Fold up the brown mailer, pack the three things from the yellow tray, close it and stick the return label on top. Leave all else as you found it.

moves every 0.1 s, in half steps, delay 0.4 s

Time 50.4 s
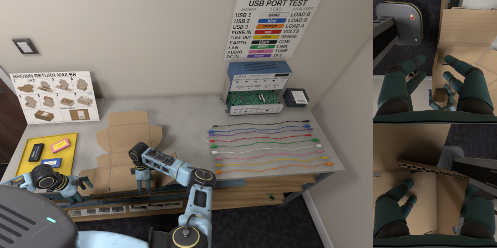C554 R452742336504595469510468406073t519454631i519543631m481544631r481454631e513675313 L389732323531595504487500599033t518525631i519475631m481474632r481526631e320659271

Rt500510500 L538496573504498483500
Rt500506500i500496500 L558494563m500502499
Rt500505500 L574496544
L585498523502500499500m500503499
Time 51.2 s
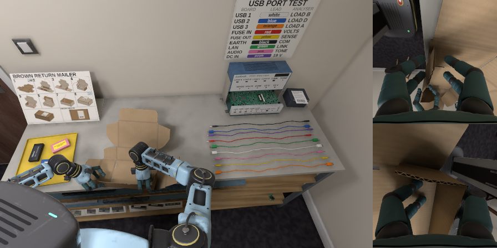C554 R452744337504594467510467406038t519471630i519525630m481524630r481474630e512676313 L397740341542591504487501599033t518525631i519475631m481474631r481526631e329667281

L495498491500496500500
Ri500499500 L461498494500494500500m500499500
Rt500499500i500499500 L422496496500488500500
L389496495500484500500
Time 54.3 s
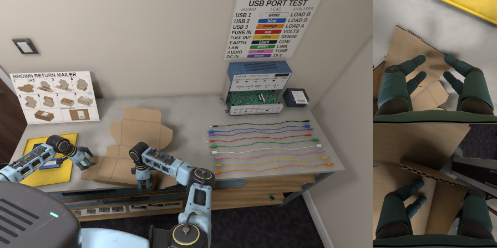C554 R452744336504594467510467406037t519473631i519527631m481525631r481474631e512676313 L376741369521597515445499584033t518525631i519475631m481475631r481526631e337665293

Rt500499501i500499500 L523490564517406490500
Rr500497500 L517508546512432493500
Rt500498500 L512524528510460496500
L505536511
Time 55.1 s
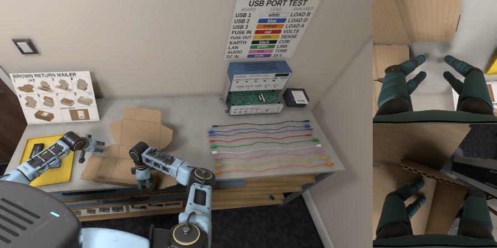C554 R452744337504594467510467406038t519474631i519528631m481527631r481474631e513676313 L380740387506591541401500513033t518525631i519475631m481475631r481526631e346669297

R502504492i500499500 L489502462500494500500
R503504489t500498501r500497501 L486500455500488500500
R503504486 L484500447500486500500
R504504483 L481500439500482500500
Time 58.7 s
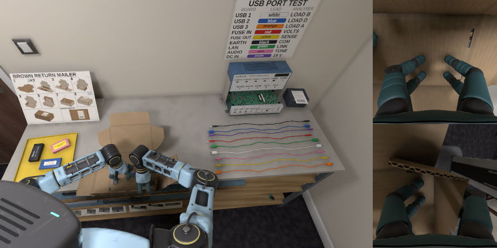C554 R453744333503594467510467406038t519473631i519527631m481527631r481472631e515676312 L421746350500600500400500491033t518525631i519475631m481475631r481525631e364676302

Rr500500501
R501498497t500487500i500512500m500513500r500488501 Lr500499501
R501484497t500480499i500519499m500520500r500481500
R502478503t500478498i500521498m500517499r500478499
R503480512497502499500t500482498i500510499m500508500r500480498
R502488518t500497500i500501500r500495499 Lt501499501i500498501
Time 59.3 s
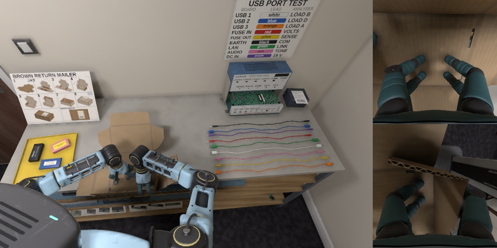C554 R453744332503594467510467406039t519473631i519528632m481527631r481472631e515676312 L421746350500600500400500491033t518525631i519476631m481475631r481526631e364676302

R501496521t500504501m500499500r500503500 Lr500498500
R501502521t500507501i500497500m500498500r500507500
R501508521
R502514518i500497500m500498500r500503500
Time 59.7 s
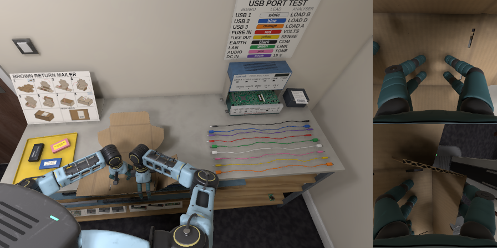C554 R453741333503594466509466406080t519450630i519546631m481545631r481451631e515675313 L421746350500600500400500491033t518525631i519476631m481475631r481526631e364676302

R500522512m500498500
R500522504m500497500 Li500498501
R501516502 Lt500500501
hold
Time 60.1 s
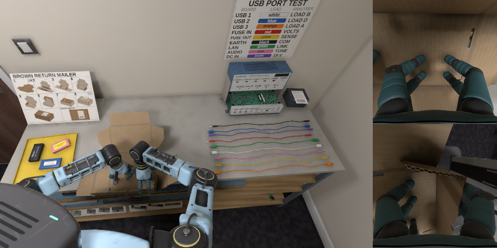C554 R453741336503594466509466407072t519456631i519544631m481544631r481456631e513675313 L421746350500600500400500491033t519525631i519475631m481475631r481525631e364676302

Rt500498501r500498501
Ri500497501m500498501
Rt500497501r500497501
Rt500496501r500496501
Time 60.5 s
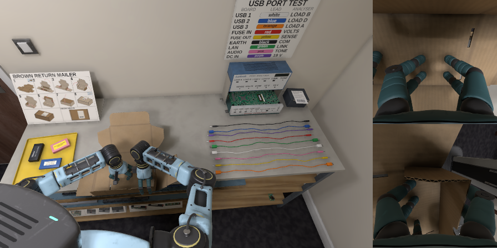C554 R453743337503594467509467406069t519459631i519544631m481543631r481459630e513675313 L421746350500600500400500491033t519525631i519475631m481475631r481525631e364676302

Ri500498500 L499498498
Rt500495500r500495500 L500468500
Ri500499500m500499500 L499426503t501501500r500500501
Rt500494500r500494500 L499382506t500501499r500501500
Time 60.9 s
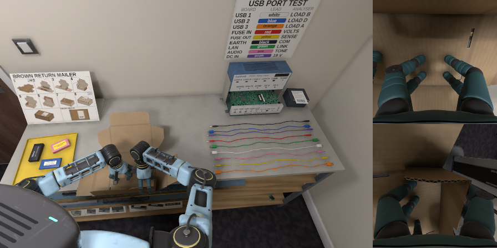C554 R453743337503595468509468406067t519459631i519543631m481543631r481459631e513675313 L421746350500600500400500491033t519525631i519475631m481475631r481525631e364676302

Rt500493500r500493500 L485370495502520499500t500500499i500501499
Rt500492500r500492500 L467382480505548497500e434452503
Rt500492500i500500499 L444414466507580496500
Rt500491500m500500499r500491500 L427446453509604492500
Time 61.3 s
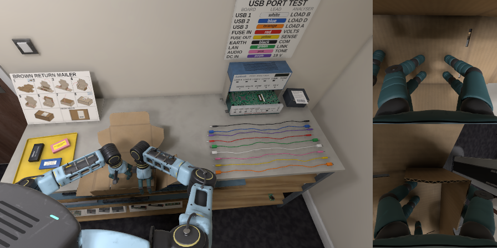C554 R453743338503595468509468406065t519460631i519542631m481542631r481460631e513675313 L421742350500600499400500491035t519525632i519474632m481475631r481524631e363675302

L418472447509618492500
Rt500491500i500501500r500491500 L413484443509624492500
Rt500491500m500501500r500491500 L413488443509626492500
Rt500490500r500490500 L413490443511626491500
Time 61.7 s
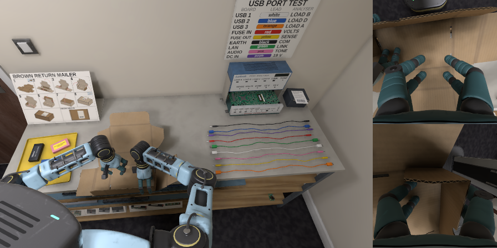C554 R453743337503595468509468406066t519459631i519542631m481542631r481459631e513675313 L416722347503600503402502517034t519525631i519475631m481475631r481525631e349667301

L416498439512620488500
Rr500490500 L419510433513612483500
Rt500490500r500490500 L433528433511584477500
Rr500489500 L452546438509550473500
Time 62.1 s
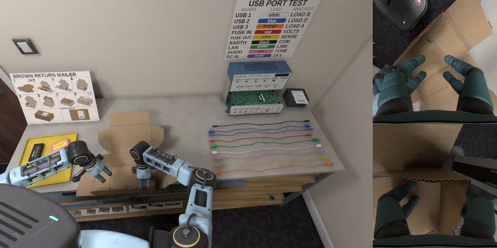C554 R453743337503595468509468406068t519459631i519543631m481542631r481459631e513675313 L404719340509599505427503569034t519525631i519475631m481475631r481525631e337663294

Rt500489500i500500501 L475560459504522476500
L493570481
Rt500490499 L504584502
Rm500500501 L509594518501500497500
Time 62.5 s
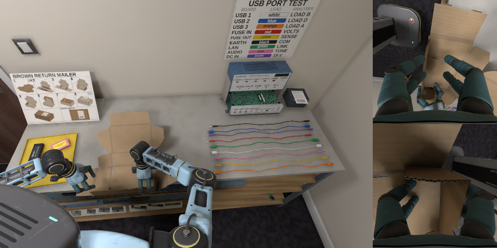C554 R453742337503595468509468406069t519458631i519543631m481543631r481458631e513675313 L391721328523597503485501599034t519525631i519475631m481475631r481525631e321656275

Rt500496500i500498500m500497501r500497500 L510580539501500494500
Rt500503500i500492500m500491500r500506500 L504550561501498490500
Rt500507499i500487499m500485499r500512499 L509522576502498485500
Rt500505499i500490499m500489499r500509499 L519504585503498482500e530518541
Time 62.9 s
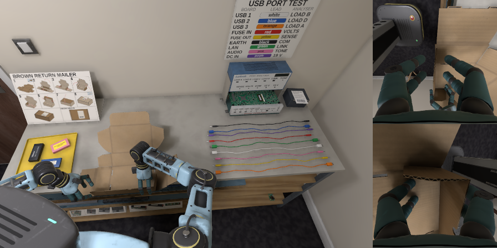C554 R453742337503595468509468406070t519457632i519544632m481543631r481457631e513675313 L389732325531595502491500600034t519525631i519475631m481475631r481525631e321660272

Rt500506500i500493499m500492499r500508499 L539498575504500483500m500501499e535518546
Rt500503501i500496500m500495500r500503500 L558494560
Rt500502501i500498500m500497500r500500501 L576496540
Ri500499500m500499500r500498500 L585496520
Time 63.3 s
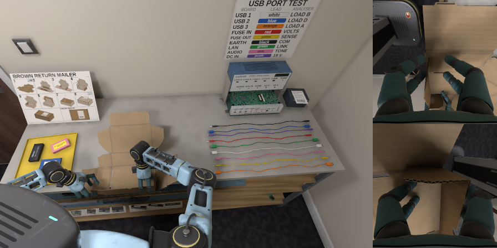C554 R453743338503595468509468406062t519461631i519539631m481538631r481461631e513675313 L390740332535593502491501600034t519525631i519475631m481474632r481525631e324664276

Rt500499500i500501500r500497500 L584498500m500502499
Rm500501500 L575500484m500502500
Ri500501500r500498500 L553500479
Rt500498501r500497500
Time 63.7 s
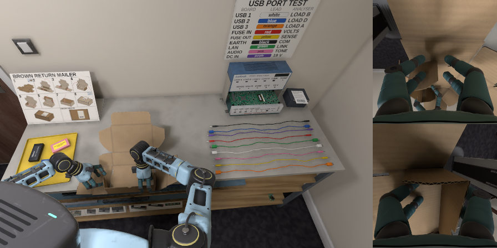C554 R453743338504595468509467406054t519464630i519535631m481534631r481468631e513675313 L399740344542591503491501600034t519525631i519475631m481474631r481525631e332668285

L496500490500496500500
L463500497500492500500
L422498499500488500500m500498500
L390496500500484500500m500498501
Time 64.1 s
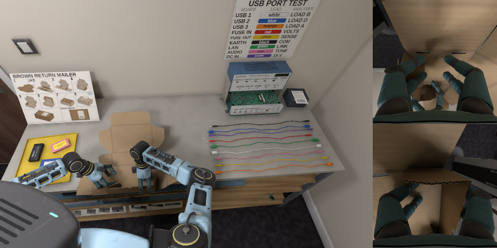C554 R453743338504595467509467406057t519464630i519537631m481536631r481466631e513675313 L410740342542591504491500600034t519525631i519475631m481477631r481525631e335670287

Ri500500501 L365494501500480500500
L354494503500478500500
L372496529499480506500
L401504561495482515500
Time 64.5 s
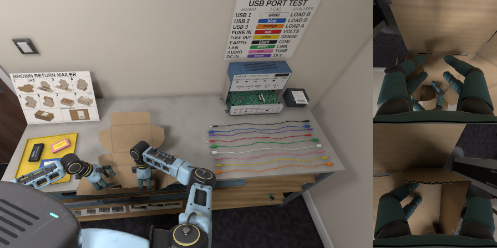C554 R453743338504595468509468406057t519464630i519537631m481536631r481466630e513675313 L406740342542591505488500599034t519525631i519475631m481477631r481525631e333669285

Ri500499499 L442508597493484523500e538504566
L472512616492486529500
L492510613492488529500
L501508598494492525500
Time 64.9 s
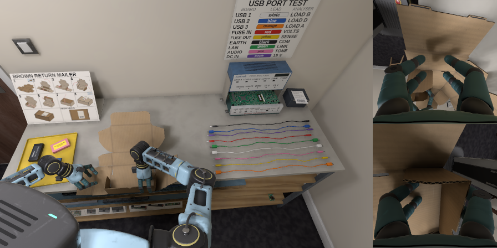C554 R453743338504595468509468406058t519464630i519538632m481536631r481465630e513675313 L382739344541591510476500597034t519525631i519475631m481475632r481525631e325663277

L503504566497494518500
L504502537
hold
hold
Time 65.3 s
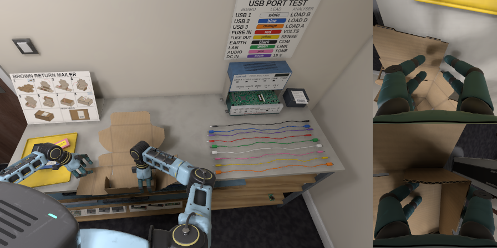C554 R453743338504595468509468406057t519464630i519538631m481536631r481465630e513675313 L376741361528596507469502595034t519525631i519475631m481475632r481525631e335665291

hold
hold
R501512494496502498500m500499500
R501514494497502495500m500501500r500498500 L506498499
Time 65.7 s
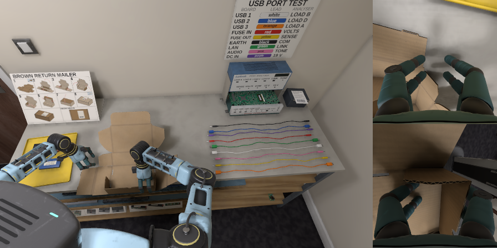C554 R453743338504595468509468406057t519464630i519538631m481536631r481465630e513675313 L376742367522597507467501594034t519525631i519475631m481475632r481525631e339665294

Rr500497500 L526500500501500497500
R502514496495500496500i500500501m500502500r500496501 L548502501502502492500
L563500496505504485500
Rt500496501r500495502 L564494486506508482500
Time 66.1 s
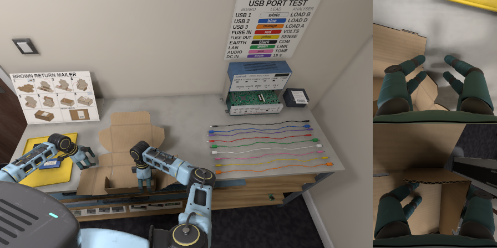C554 R453743338504595468508468406057t519464630i519538631m481536631r481466630e512675313 L376742367522597507467500594034t519525631i519475631m481475632r481525631e339665295

Ri500499500r500493502 L549478465507512481500
Rt500495501r500492502 L530466446505518481500
Rt500494501r500491502 L528462431505524481500
R503514493t500493501r500490502 L540466431503528482500
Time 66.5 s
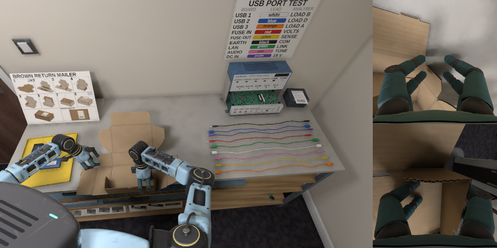C554 R453743338506595468508468406058t519465631i519539631m481538631r481467630e512675314 L384742367528596509468501595034t519525631i519475631m481475632r481525631e340667295

Ri500498500 L563474450502530485500
Rt500493500r500489501 L580482474501528490500r500498500e515502517
Rt500493500r500489501 L592496500500520496500
Rt500493500i500498499r500488501 L590510517r500498500
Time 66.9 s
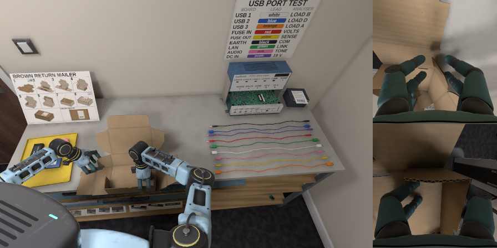C554 R453743338505595468508468406058t519465631i519539631m481539631r481466631e512675314 L389737357538592508479500598034t519525631i519475631m481475632r481526631e334666288

Rt500492500 L580522531
Rr500487501 L563526534
Ri500499500r500486501 L541522529
Rt500492500r500486501 L520508518
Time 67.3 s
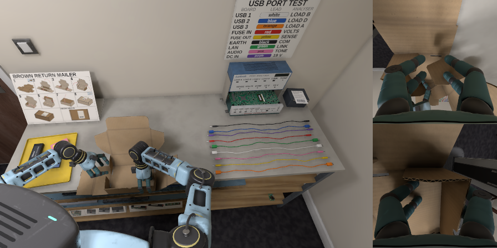C554 R453743338505595468508468406058t519464631i519538631m481539631r481465631e512675314 L402735355542591504491500600034t519525631i519475631m481475632r481525631e338667292

Rt500491500r500485501 L507480507r500501500
Ri500500501 L501450502500498500500
Rr500484501 L497426499497484502500r500502500
Rr500484501 L495416496491464508500
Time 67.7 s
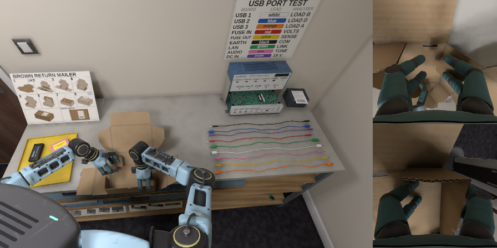C554 R453743338505595468508468406057t519463631i519537631m481539631r481465631e512675314 L410738359542591503492501600034t519525631i519475631m481475632r481523631e345669296

Rt500492501r500483501 L489432493484438512500r500502500
Rt500492501i500499500 L487454490478414518500
Ri500499499r500482500 L483474487475400520500e490480504
R503516498r500482500 L483482487473394521500
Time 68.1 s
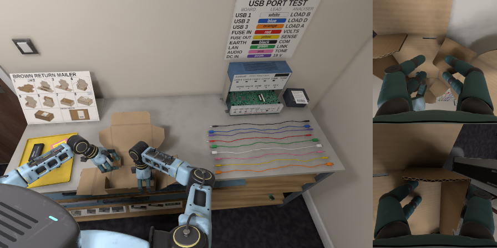C554 R453743337505595468508468406060t519462631i519538632m481539631r481464631e512675314 L410729359541591505485501599034t519525631i519475631m481475632r481524631e343666297

L483486487473392521500
Rr500482500 L484486489473390521500
Rr500481500 L483486487471390522500
L484486489473392521500
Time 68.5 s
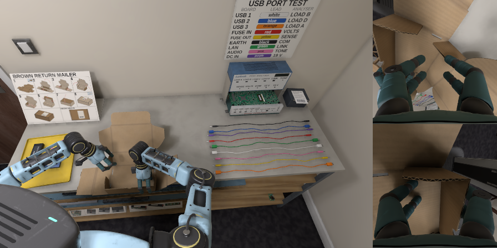C554 R453743337505595469508468406060t518462631i519538631m481539631r481464631e512675314 L408723357527596511439508579034t519525631i519475631m481475632r481526631e340663297

L483486492475404520500
Rr500480499 L487490494480420517500
Rt500493500 L491494496487446513500
Rt500494500
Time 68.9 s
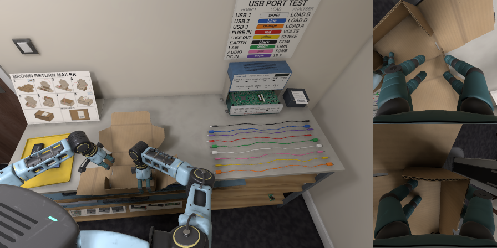C554 R453743337505595469508468406060t518461631i519538631m481539631r481464631e512675314 L404720355510599507405507529034t519525631i519475631m481475632r481526631e343662300

hold
Ri500500501r500479498
hold
hold
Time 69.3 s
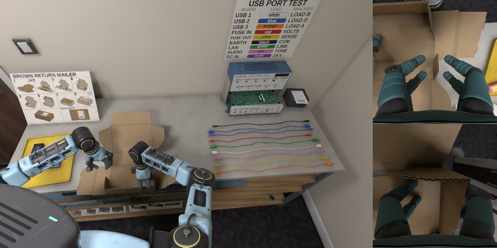C554 R453743337505595469508468406060t518461631i519538631m481539631r481464631e512675314 L402719354501600501400501494034t519525631i519475631m481475632r481526631e346663302

hold
Rt500495500r500478499
Ri500499500 L500502504
L499502506
Ri500499499
L499502503
Rt501496499r500477498
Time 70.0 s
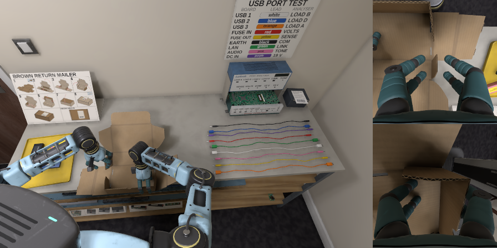C554 R453743337505595468508468406061t518461631i519539632m481539631r481463631e512675314 L402719354500600500400500492034t519525631i519475631m481475632r481526631e347663302

hold
Rt500496500i500499500
L499510503t500512500i500488500m500488499r500511500
Rt500497500r500476498 L499526503t500518500i500482500m500482499r500517500
Rt500498500 L501544502r500516500
Rt500498501 L501556502m500490500
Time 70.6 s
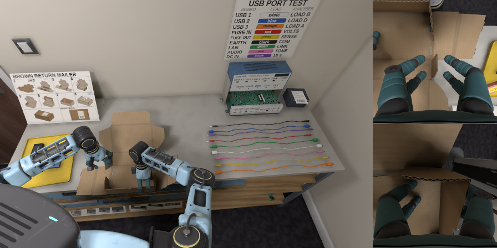C554 R453743337505595468508468406062t519460630i519538631m481539631r481463631e512675314 L402719354500600500400500492034t519525631i519475631m481475632r481526631e347663302

Rr500475498 L501560502
Rt500499501 L501556502
L501544502
Rm500499500 L501528502
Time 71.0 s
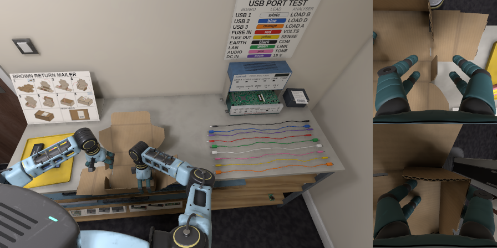C554 R453743337505595468508468406061t519460630i519538631m481539631r481463631e512675314 L402725354500600500400500492067t519542631i519459631m481459631r481541631e348665302

Rr500475498
Rt499499501
Ri500499501r500474499
Rt499500501r500474498
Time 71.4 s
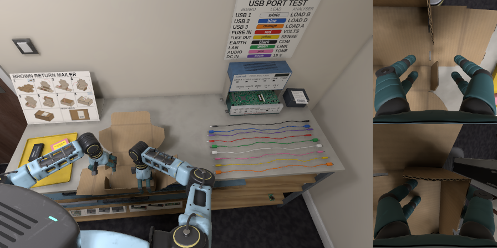C554 R453743337505595469508468406061t519461631i519538631m481539631r481463631e512675314 L402732354500600500400500492069t519543631i519457631m481457631r481543631e349667301

Ri500498501m500499501r500474498 Lm500509500r500492500
Lm500514500r500487500
Lm500516499r500484499
Rt500501501i500498500 Lm500515498r500485499
Lm500514498r500487498
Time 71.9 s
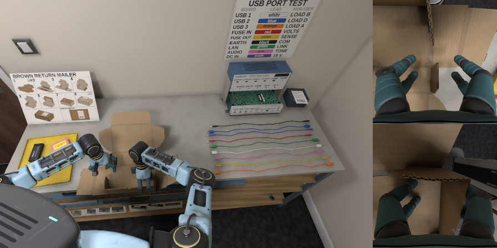C554 R453743337505595469508468406061t519461631i519539632m481538631r481463631e512675314 L402733354500600500400500492069t519543631i519457631m481458631r481542631e349667301

Rm500499500 Lm500512499r500488499
Rt500501500r500486500 Lm500511499r500489499
Rt500504499i500493499m500493499r500503500 Lm500511498r500489498
Rt500508499i500488498m500488498r500511499 Lm500511498r500489498
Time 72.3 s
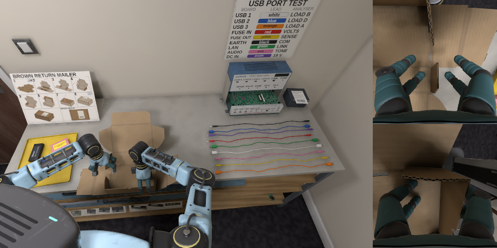C554 R453743337505595469508468406061t518461632i519538632m481538632r481462631e512675314 L402733354500600500400500492069t519543631i519457631m481474630r481526630e349667301

Rt500506499r500511499 Lm500511497r500489497
Rt500505500i500491499 Lm500511497r500490497
Rt500501500i500494500m500495500r500503500 Lm500510497r500490497
Rt500499500i500497500m500497500r500498500 Lm500511496r500490497
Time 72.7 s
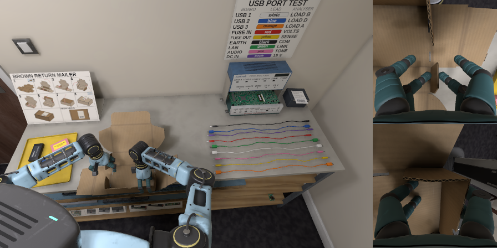C554 R453743338505595469508468405057t519463631i519536631m481536631r481464631e512675314 L402733355500600500400500492069t519543631i519457631m481487629r481514629e349667301

Rt500498501i500498500m500498500r500496501 Lm500512495r500489496
Rt500497501i500499500m500499500r500496501 Lm500513494
Rr500495501 Lm500514492
Ri500499500m500500501
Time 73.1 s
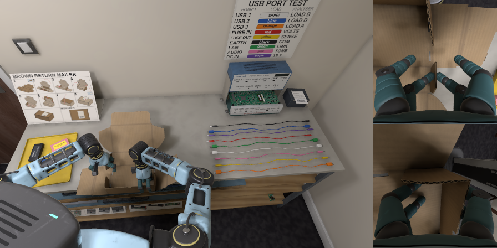C554 R453744338506594468508467406049t518468630i519534631m481533631r481473630e511675314 L402733355500600500400500492069t519543631i519457631m481493628r481508629e349667301

L501500497m500514492r500489496
hold
Rt500496501i500499500r500494501 L501498497
Rm500500499
hold
Ri500499500
hold
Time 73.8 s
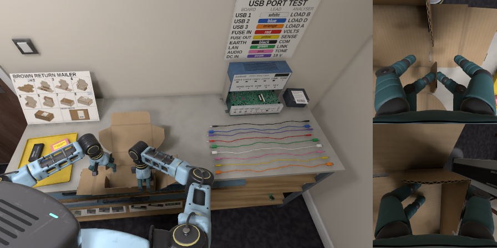C554 R453744338506594468508467406050t518468630i519535631m481534632r481473630e511675314 L402733355500600500400500492069t519543631i519457631m481494628r481508630e349667301

L504504488e496496500
L507512470
L515522456
L523532450
L524530459
L518522472
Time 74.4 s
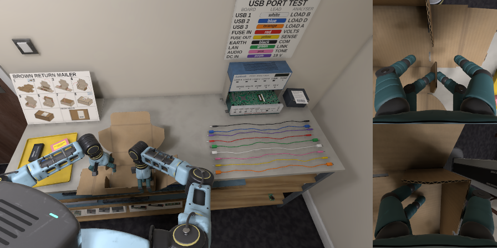C554 R453744338506594468508467406050t518468630i519535631m481535631r481473630e511675314 L402733354500600500400500492069t519543631i519457631m481494628r481508630e349667301

L510510487
hold
hold
hold
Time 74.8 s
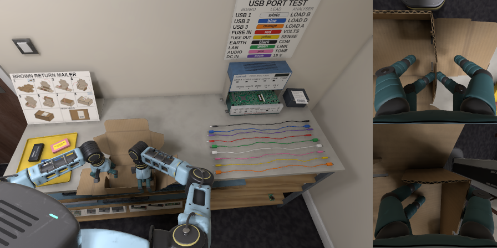C554 R453744338506594468508467406051t518468630i519535631m481535631r481472630e511675314 L405737347500600500400500492069t519543631i519457631m481495628r481509630e348669298

Lt500491500i500509500m500508497
Lt500480501i500513501m500512494
Lt500480501i500516499m500513493
Lt500481500i500515499m500514492
